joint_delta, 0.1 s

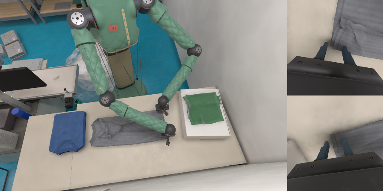R joints 56 8 -74 54 56 -78 64, 903 33 39, 0 0 -100, -34 -94 0, 40. L joints 50 35 -83 96 55 -77 45, 685 104 38, 0 0 -100, -33 -94 0, 46. Torso joints 926. Base. Camera 1077 -226 1313, -42 18 -89, 44 90 -3

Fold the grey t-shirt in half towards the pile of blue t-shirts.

R493493500482495514493500 L491495499487494510500500 B500500500
